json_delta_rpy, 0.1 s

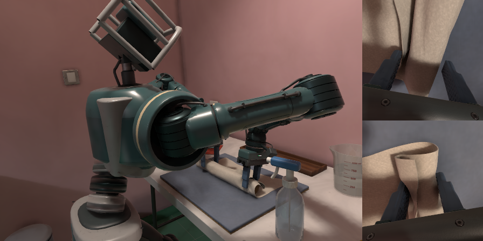R 370 -125 782, -23 -1 -97, -97 -2 23, 39. L 366 100 792, -6 0 -100, -100 -2 6, 60. Base. Camera -190 -674 1209, 48 85 -23, 86 -51 -9

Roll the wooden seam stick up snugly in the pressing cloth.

{"right": {"position": {"x": 2.3, "y": -0.1, "z": 0.1}, "rotation": {"roll": -0.1, "pitch": 4.4, "yaw": 0.2}, "grip": 0.26}, "left": {"position": {"x": 0.5, "y": -0.1, "z": -0.1}, "rotation": {"roll": 0.1, "pitch": -4.1, "yaw": 0.0}}}
